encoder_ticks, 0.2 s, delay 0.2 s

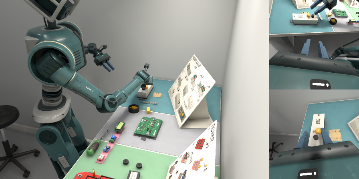R joints 40 -6 -49 68 -122 53 -40, 495 206 93, 15 81 -56, 98 -18 0, 45. L joints -49 37 47 123 -77 64 -63, 293 370 138, 59 -58 -57, -70 -71 1, 27. Torso joints 483. Base. Camera 275 -1148 732, 11 89 -45, 99 -12 -1
2503,1975,1493,2819,662,2649,1590,45,1485,2469,2580,3451,1174,2778,1335,27,483,0,0,2048

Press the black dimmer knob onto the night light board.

2506,2058,1527,3005,658,2757,1688,45,1485,2470,2580,3451,1173,2777,1335,27,483,0,0,2048
